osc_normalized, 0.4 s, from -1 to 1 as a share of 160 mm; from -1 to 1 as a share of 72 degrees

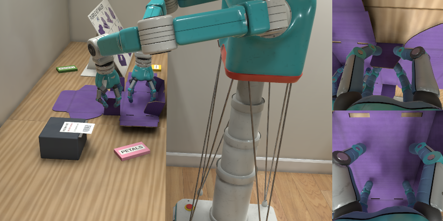R 408 15 823, 1 1 -100, -76 66 0, 95, tips 0 -55 123, 55 0 123, 0 54 123, -54 0 123. L 502 147 853, -11 -16 -98, 65 74 -19, 32, tips 0 23 123, 23 0 123, 0 -22 123, -23 0 123. Base. Camera 282 1343 1433, 2 -89 -45, -100 -5 6

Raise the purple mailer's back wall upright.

[-0.002, 0.001, -0.099, 0.000, 0.000, 0.000, -0.51, 0.000, 0.000, 0.000, 0.000, 0.000, 0.000, 0.000, 0.000, 0.000, 0.000, 0.000, 0.000, -0.005, 0.034, -0.025, 0.095, 0.064, -0.006, 0.50, 0.000, 0.000, 0.000, 0.000, 0.000, 0.000, 0.000, 0.000, 0.000, 0.000, 0.000, 0.000, 0.000, 0.000, 0.000]
